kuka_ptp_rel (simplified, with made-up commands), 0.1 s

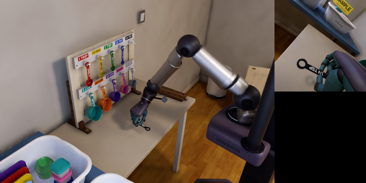R joints -27 54 -17 95 -101 -58 43, 489 250 49, -2 12 -99, -6 99 12, 2, tips 17 34 106, 19 59 108, 7 43 67, -10 40 60, -21 40 54. Torso joints 649. Base. Camera -231 987 904, 60 -60 -52, -70 -71 1

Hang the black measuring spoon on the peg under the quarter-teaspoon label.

PTP_REL {A1 2.06, A2 -0.47, A3 0.74, A4 1.12, A5 2.62, A6 -1.36, A7 -0.94}
GRIP(0.4)
SET_middle({middle_x 0.0, middle_y 0.5, middle_z -0.9})
SET_ring({ring_x 0.1, ring_y 0.4, ring_z -1.0})
SET_little({little_x -0.1, little_y 0.9, little_z -0.8})
